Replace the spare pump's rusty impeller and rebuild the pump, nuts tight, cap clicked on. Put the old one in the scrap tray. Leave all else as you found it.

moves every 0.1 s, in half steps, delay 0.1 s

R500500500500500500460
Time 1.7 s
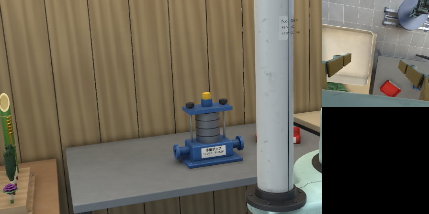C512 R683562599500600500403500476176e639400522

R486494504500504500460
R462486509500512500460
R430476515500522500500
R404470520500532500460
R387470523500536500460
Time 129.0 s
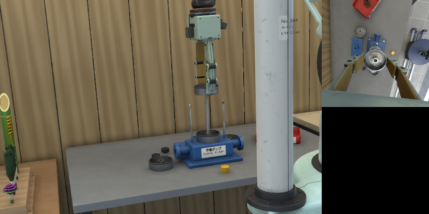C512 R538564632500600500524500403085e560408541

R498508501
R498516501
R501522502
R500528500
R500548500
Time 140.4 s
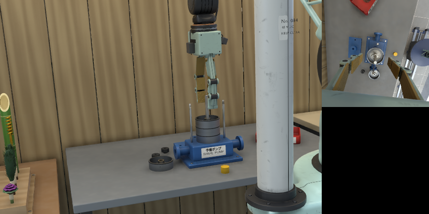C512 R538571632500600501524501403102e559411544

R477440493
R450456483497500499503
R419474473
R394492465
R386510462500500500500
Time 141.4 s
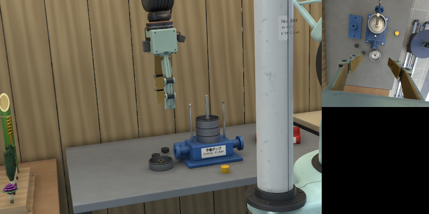C512 R500575620501600500524500403105e538412538

R474622492
R484624494
R492614497
R497598499
R500566500
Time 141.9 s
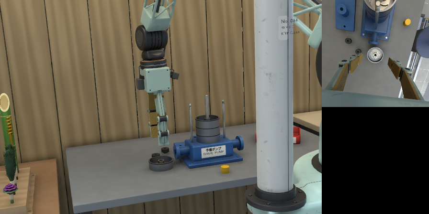C512 R494606618501600499524499403105e528429549

R502538499
R502512499
hold
hold
hold
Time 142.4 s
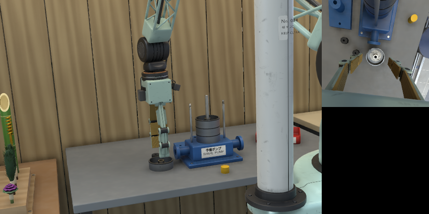C512 R494613618500600500524500403105e526435553

R501518502
R503538501
R502552499
R500548500
R498534501
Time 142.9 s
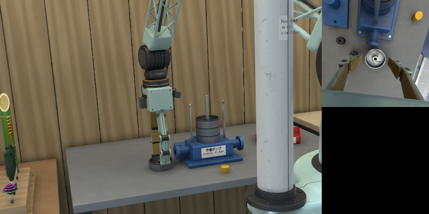C512 R494620618500600500524500403105e525440555

R500524500
hold
hold
hold
R500500500500500500470
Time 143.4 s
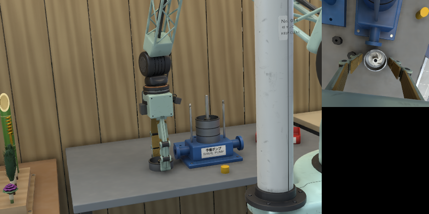C512 R494625618500600500524500403105e524443557

hold
hold
hold
hold
hold
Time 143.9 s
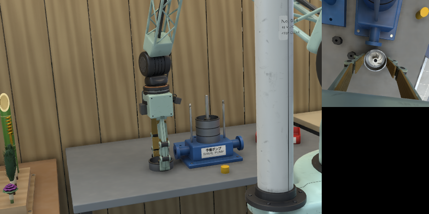C512 R494625618500600500524500403085e524443557

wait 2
R500482500
R500460500
R500428500
R501402502
R503382503
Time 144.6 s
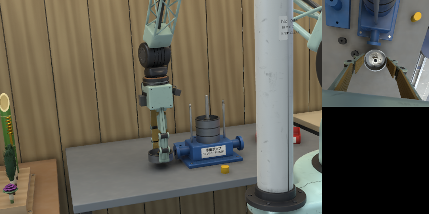C512 R494612618500600501524501403085e527434552

R508370503
R513370505
R520370506
R529372511
R542378514
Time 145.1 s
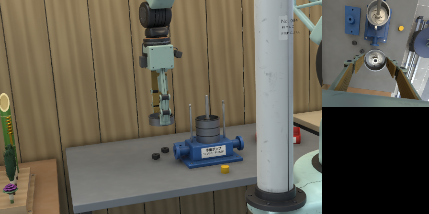C512 R498578619500600501524501403085e536414539

R558392520
R573410526
R587436531
R597462534
R605488537
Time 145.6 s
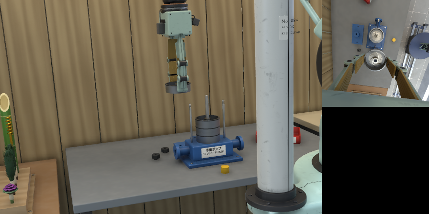C512 R515558625499600500524500403085e547405535

R607504537
R588520528
R559528519
R529526511
R511520504
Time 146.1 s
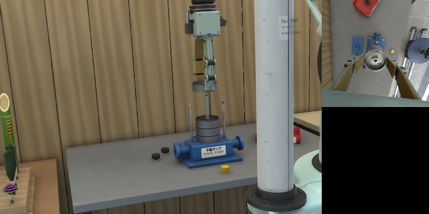C512 R537562632499600499524500403085e560406540

R499510498
R497504499
hold
R500498500
R500500500
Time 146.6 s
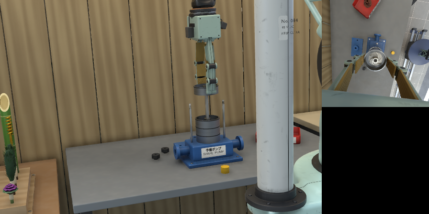C512 R538564632500600500524500403085e560408541

R500506500
R500514500
R500518500
R500524500
R500542500
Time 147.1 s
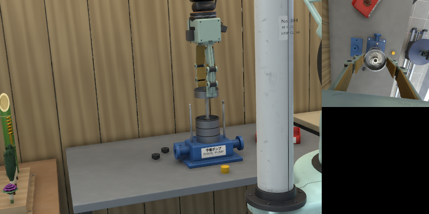C512 R538568632500600500524500403085e559410543

R500562500
R500572500
R500570500
R501550497
R502528499
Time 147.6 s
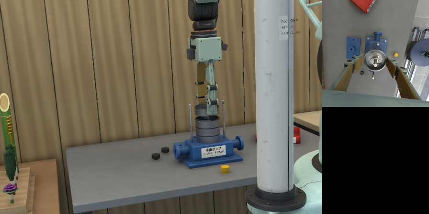C512 R538584632500600499524499403085e558417549

R500508500
hold
hold
R500502500500500500517
hold
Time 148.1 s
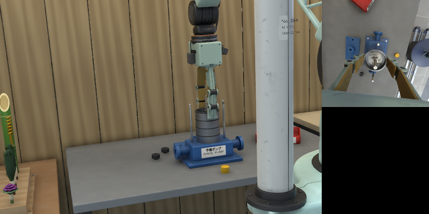C512 R538586632500600500524500403085e558418551

hold
hold
hold
hold
R500486500
R500462500
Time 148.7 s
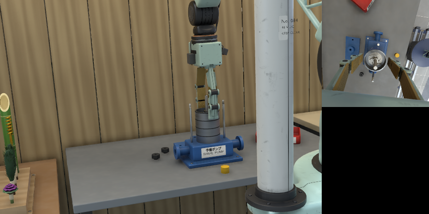C512 R538586632500600500524500403102e558419551

R500432500
R500410500
R499410503
R498426510
R492452535497500499508
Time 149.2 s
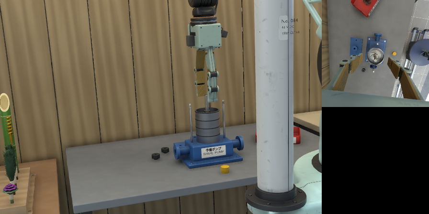C512 R538569632500600501524501403102e559410543

R483470569
R475490598
R471510610500500500500
R473536605
R476568592
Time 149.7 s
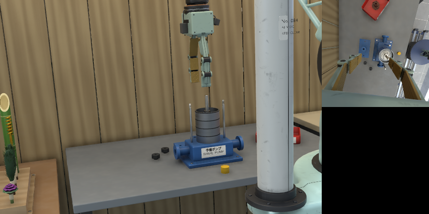C512 R533562653500600498524498403110e556424555

R482596575
R486614555
R491622537
R494626525
R496622515
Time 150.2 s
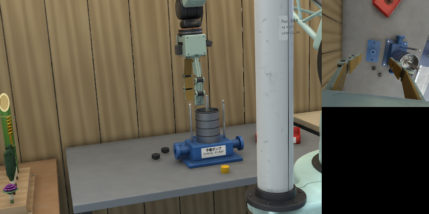C512 R529585668501600498524497403110e553445569

R497608508
R499582503
R501552502
R500526500
hold
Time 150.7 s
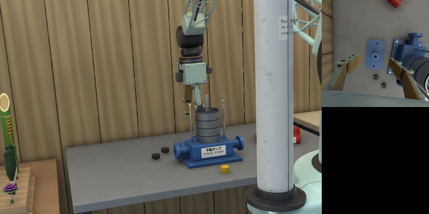C512 R529609670500600499524499403110e551459576

hold
hold
hold
R500524500
R500548500
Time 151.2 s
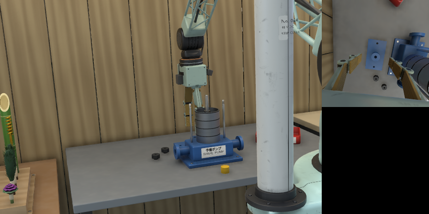C512 R528610670500600500524500403110e551459575

R500568500
R500566500
R500552500
R500532500
R502512499
